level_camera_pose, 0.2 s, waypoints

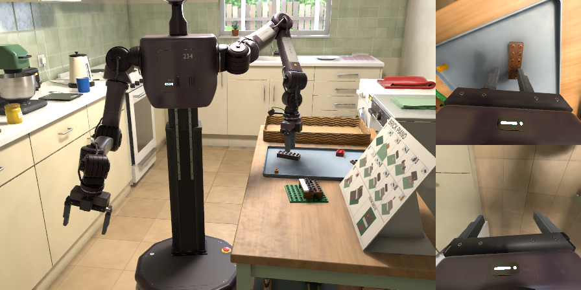R -425 639 1100, -27 96 0, 96 27 -1, 110. L 296 564 1593, 1 100 0, 55 0 84, 39. Base. Camera 623, -1 33 95, 100 2 0
R394660525473596500596527499110 L574641648501600500555500584039 B500500500

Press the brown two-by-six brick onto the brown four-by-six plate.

L574641652501600500550500587039
